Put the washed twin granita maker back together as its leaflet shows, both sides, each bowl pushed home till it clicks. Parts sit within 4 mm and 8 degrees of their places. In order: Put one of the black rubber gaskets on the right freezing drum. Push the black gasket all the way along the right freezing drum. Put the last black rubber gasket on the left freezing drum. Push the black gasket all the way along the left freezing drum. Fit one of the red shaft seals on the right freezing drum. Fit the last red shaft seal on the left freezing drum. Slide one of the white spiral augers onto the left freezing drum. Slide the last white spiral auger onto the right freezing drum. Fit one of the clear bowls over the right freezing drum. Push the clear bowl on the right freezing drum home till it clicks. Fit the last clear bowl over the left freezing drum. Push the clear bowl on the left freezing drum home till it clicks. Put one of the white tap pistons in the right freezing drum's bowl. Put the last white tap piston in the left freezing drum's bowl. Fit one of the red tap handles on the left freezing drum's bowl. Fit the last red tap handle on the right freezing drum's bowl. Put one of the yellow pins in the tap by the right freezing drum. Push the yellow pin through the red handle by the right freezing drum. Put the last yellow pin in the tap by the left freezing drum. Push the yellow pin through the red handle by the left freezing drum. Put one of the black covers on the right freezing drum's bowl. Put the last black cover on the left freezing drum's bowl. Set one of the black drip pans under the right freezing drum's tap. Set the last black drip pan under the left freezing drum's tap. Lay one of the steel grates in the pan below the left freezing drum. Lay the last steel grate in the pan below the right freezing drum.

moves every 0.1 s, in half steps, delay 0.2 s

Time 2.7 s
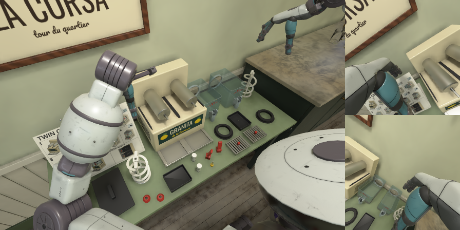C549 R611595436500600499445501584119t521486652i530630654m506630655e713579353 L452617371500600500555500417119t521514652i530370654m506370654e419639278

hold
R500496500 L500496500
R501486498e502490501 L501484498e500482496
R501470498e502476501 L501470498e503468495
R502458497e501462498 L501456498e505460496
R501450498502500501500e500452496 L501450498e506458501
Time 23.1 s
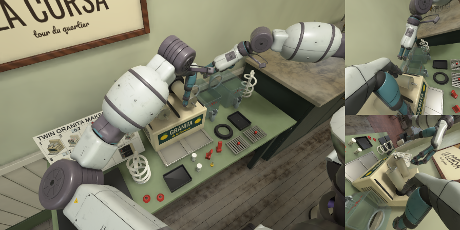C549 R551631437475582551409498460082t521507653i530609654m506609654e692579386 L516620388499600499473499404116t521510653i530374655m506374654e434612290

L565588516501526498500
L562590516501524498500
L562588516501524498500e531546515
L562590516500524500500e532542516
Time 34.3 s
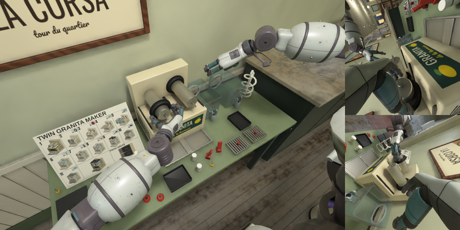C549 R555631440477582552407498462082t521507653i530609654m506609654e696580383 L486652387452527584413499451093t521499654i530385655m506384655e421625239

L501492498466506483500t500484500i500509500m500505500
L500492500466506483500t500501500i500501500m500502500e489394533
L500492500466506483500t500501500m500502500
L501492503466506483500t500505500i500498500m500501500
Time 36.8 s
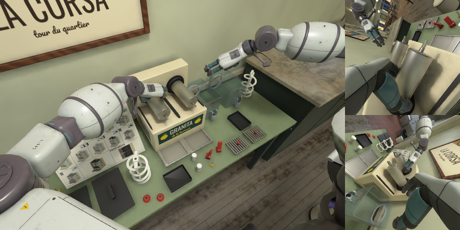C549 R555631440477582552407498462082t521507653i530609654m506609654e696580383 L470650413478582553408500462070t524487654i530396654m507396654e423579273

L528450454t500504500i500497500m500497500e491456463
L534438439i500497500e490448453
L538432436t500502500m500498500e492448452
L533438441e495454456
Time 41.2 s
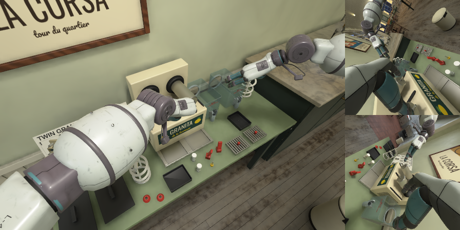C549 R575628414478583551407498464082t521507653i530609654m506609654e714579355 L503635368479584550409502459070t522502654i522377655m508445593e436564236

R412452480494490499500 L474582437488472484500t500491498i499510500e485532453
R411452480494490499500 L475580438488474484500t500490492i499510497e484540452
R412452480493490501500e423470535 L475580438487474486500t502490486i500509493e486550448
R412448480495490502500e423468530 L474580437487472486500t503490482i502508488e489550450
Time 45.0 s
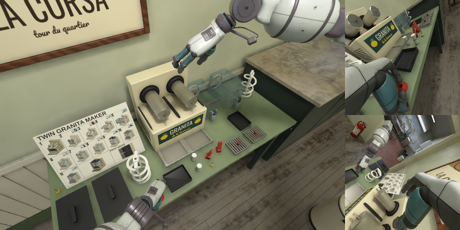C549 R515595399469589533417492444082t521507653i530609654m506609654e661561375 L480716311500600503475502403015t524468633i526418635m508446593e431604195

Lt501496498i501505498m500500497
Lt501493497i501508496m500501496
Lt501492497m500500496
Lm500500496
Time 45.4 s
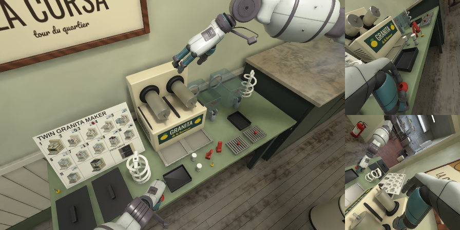C549 R515595399469589533417492444082t521507653i530609654m506609654e661561375 L480716311500600503475502403014t524467633i526419635m508446591e431603195

L500502500m500500496
L500494500m500500496
L500486500
L498480499t500496498i501506498m500500496
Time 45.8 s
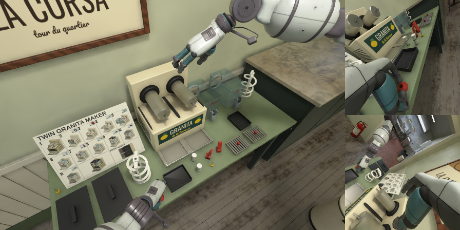C549 R515595399469589533417492444082t521507653i530609654m506609654e661561375 L480716311500600502475502403013t524467633i526419635m508446586e431603196

L500478500t500498499i501504499
L500472500m500500496
L500468500m500499497e498478492
L500478500
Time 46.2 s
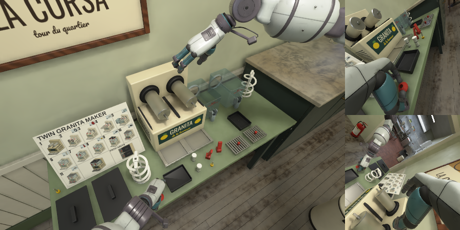C549 R515595399469589533417492444082t521507653i530609654m506609654e661561375 L480712311500600502475502403013t524467634i526419635m508446582e431602194

hold
hold
L500500500
L503498502502500501500
L511490513506500506500
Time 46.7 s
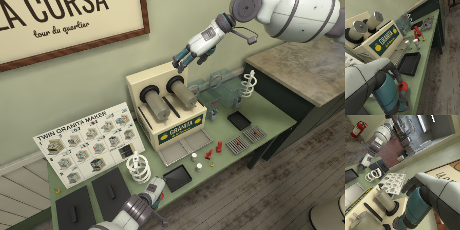C549 R515595399469589533417492444082t521507653i530609654m506609654e661561375 L480708311500600502475502403014t525467634i526419635m508445579e431599193

L522478526515502511500
L534466542522504517500
L542458551527504522500i500504498m500499500
L546454558528504523500t500497498i501505498
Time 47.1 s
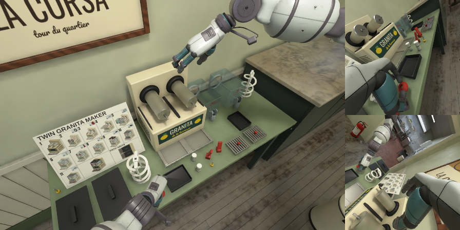C549 R515595399469589533417492444082t521507653i530609654m506609654e661561375 L482706314496600508474506404014t525467634i526419635m508445579e431601193

L546454560531506522500t500496497i501506497e505538532
L546454560531506522500t500495497i501507497e506540538
L546454560532504525500t500494497i501508496e508544543
L547456559532504525500t500493497i502509496e509546549
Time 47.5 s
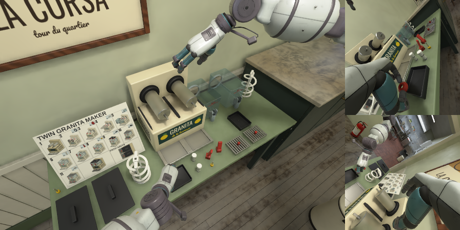C549 R515595399469589533417492444082t521507653i530609654m506609654e661561375 L491696326481594527468521407014t525467633i526419635m508444579e432609198

L546456560532506525500e512546553
L547458559530506524500e514546553
L546456560532504525500i501509496e516546557
L545458559532504525500e519546559
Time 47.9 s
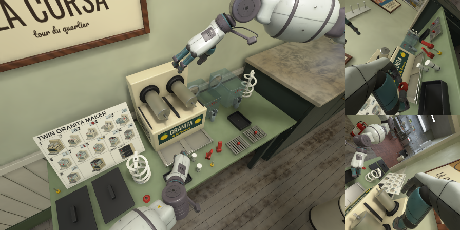C549 R515595399469589533417492444082t521507653i530609654m506609654e661561375 L499687338468583545462533414014t525466633i526419635m508444579e434618209

L544458561532506525500e521544560
L544460561530506524500e523540561
L544460561530504524500e526540563
L545460562530504524500e529538562
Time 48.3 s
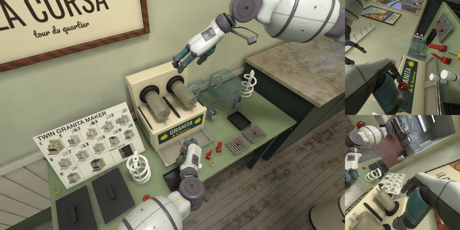C549 R515595399469589533417492444082t521507653i530609654m506609654e661561375 L509675354456562566450544425014t525466633i526419635m508444579e437626221

L544460561532506525500e530536561
L543458563532506525500e530530561
L543460563530506524500e532528562
L543458563530506524500e534522563
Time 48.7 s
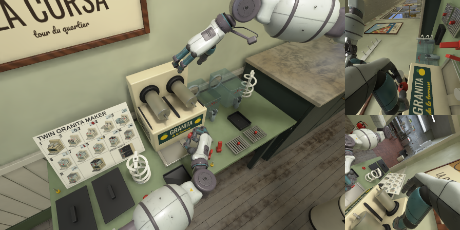C549 R515595399469589533417492444082t521507653i530609654m506609654e661561375 L518665368450537578440550438014t525466633i526419635m508444579e443634235

L540462564531504522500e534518563
L527464570528504520500e532510562
L512472576521504516500e527502554
L492484567513504510500e517496539
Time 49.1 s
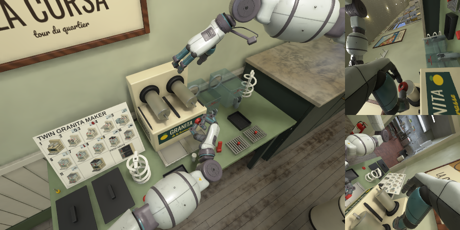C549 R515595399469589533417492444082t521507653i530609654m506609654e661561375 L526656380449514585430551450014t525466633i526419635m508444579e450639248

L481494549e508492523
L484502525
Lt499495497i501508496
Lt499497499i501505498m500500499
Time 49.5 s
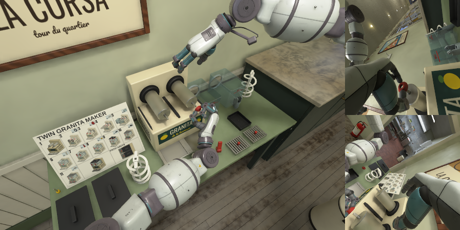C549 R515595399469589533417492444082t521507653i530609654m506609654e661561375 L527651396450497587424550458014t525466633i526419635m508444579e454639257

Lt499498499i501504498
L499500502
L497500505
L493498508500498500500m500500501
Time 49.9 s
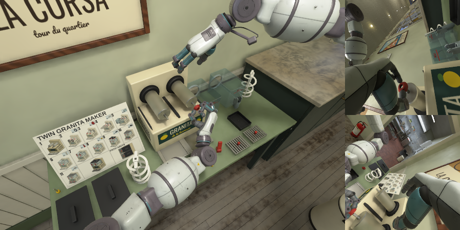C549 R515595399469589533417492444082t521507653i530609654m506609654e661561375 L526650397450497587424550458014t524467634i526419635m508444578e454638257

L493498508
L494500510
L493500512
L492500514
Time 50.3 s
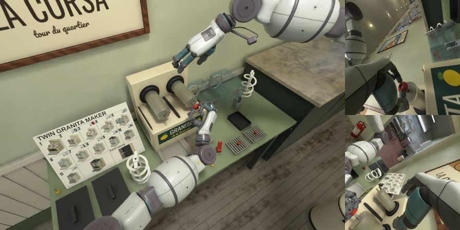C549 R515595399469589533417492444082t521507653i530609654m506609654e661561375 L525650398450497586424550458014t524467634i526419635m508444579e454638258

L488500516
L487500518
L487498518e501492510
L491498516e501490510
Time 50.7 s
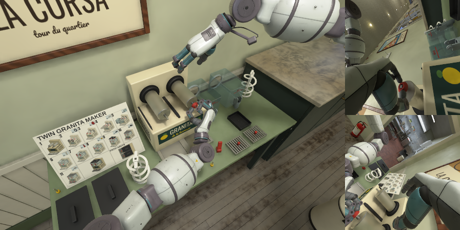C549 R515595399469589533417492444082t521507653i530609654m506609654e661561375 L523650401450497586424550457014t524467634i526419635m508444579e455638259

L492500514
L494500510
Li500505498
hold
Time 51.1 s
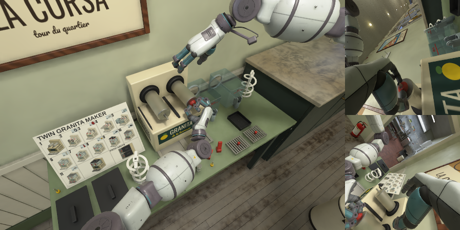C549 R515595399469589533417492444082t521507653i530609654m506609654e661561375 L521650405450497586424550458014t524466634i526419635m508444579e455637261

Lt500497498
hold
Lt500497499i501504499
Lt500499500i500502500
Lt500501500i500499500
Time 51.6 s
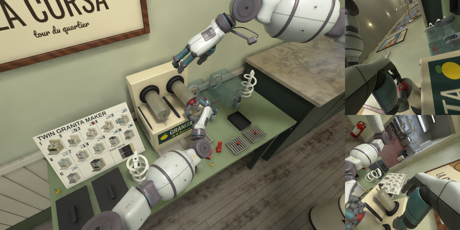C549 R515595399469589533417492444082t521507653i530609654m506609654e661561375 L521650405450497586424550457014t524467634i526419635m508444579e455637261

hold
Lt500501500i500498500
Lt500502500
Lt500504500i499496500
hold
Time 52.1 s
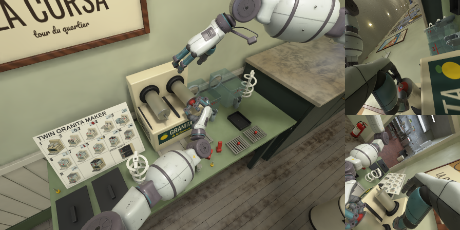C549 R515595399469589533417492444082t521507653i530609654m506609654e661561375 L521650405450497586424550458015t524467633i526419635m508444579e455637261

L499502502t500501500
Lt500503500i499494500m500501503
L497502501t500507501i499490500m500501507
Lt500508501i498490500m500500507
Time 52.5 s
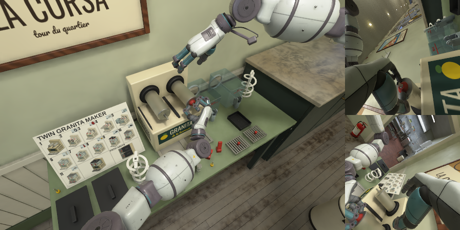C549 R515595399469589533417492444082t521507653i530609654m506609654e661561375 L521650405450497586424550458021t524471633i525415635m508444579e455637261

L496502500t500506500i499493500m500500507
Lm500501506
Li500502500m500501505
Li501504501m500500503
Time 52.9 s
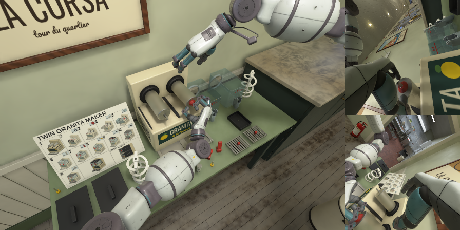C549 R515595399469589533417492444082t521507653i530609654m506609654e661561375 L521650405450497586424550457034t524479633i524404634m508445588e455637260

Lt501500501m500500502
L500500500t501499500i501505500
L501502494t500498500
L505502487t500497500i500504500
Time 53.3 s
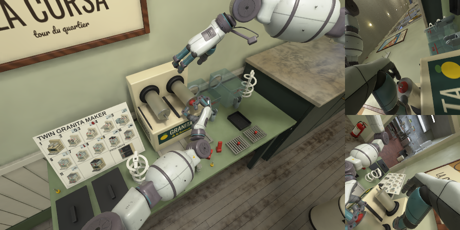C549 R516595399469589533417492444082t521507653i530609654m506609654e661561375 L521650405450497587424550458033t524479634i525405635m508446593e455637260

L512500479502500501500i500501500
L517498473i500499500e496502491
L524500458e492502486
L530500443498500499500e490508476
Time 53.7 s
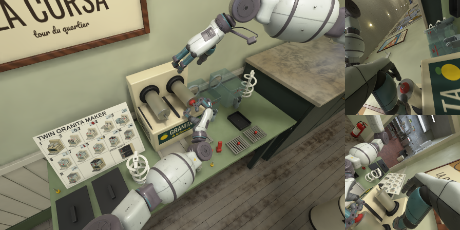C549 R515595399469589533417492444082t521507653i530609654m506609654e661561375 L522650402450497586424550458028t524476634i525409635m508446593e455638259

L520504431494498494500e487510465
L503504429491496488500t500499500i500502500e481502457
L479508431483494481500i500501500e474494449
L462510437478492478500t500497499i500504499m500500498e468486443
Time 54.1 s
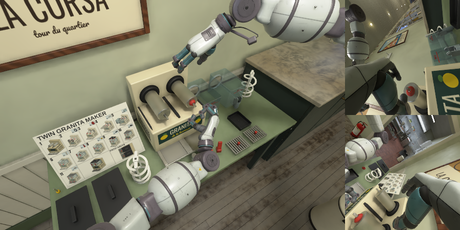C549 R515595399469589533417492444082t521507653i530609654m506609654e661561375 L527651389449501586426551456028t524476634i525408635m508446593e453639254

L452510439477492476500t500499500i500501500m500499500e467480440
L449510439475490475500m500500501e468474438
L449510439475490475500m500500501e468470438
L449510439475490475500i500499500e468466438
